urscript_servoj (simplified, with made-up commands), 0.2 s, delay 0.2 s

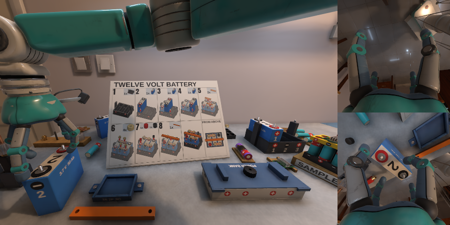R joints 94 15 -84 67 96 -80 -89, 485 24 120, 0 0 -100, -93 38 0, 122, tips 0 -68 123, 35 0 123, 0 67 124, -35 0 123. L joints 108 99 -91 123 -67 89 -46, 348 377 286, 0 -1 -100, 0 -100 1, 126, tips 0 73 123, 73 0 123, 0 -73 123, -73 0 123. Torso joints 439. Base. Head -37 17. Camera 151 -56 277, 76 -58 -30, -60 -80 0
right: servoj([1.6423, 0.2661, -1.4735, 1.1654, 1.6839, -1.3999, -1.5488])
right: rq_move(8)
right: set_thumb([0.000, -0.068, 0.123])
right: set_index([0.035, 0.000, 0.123])
right: set_middle([0.000, 0.067, 0.124])
right: set_ring([-0.035, 0.000, 0.123])
left: servoj([1.8814, 1.7197, -1.5888, 2.1388, -1.1666, 1.5591, -0.8047])
left: rq_move(0)
left: set_thumb([0.000, 0.073, 0.123])
left: set_index([0.073, 0.000, 0.123])
left: set_middle([0.000, -0.073, 0.123])
left: set_ring([-0.073, 0.000, 0.123])
set_torso([0.439])
set_base([0.000, 0.000, 0.0000])
set_head([-0.6494, 0.2996])

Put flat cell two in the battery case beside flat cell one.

right: servoj([1.5981, 0.2430, -1.4924, 1.1482, 1.6470, -1.3645, -1.5494])
right: set_middle([0.000, 0.067, 0.123])
right: set_ring([-0.036, 0.000, 0.124])
set_base([0.000, 0.000, 0.0003])
set_head([-0.6476, 0.2992])
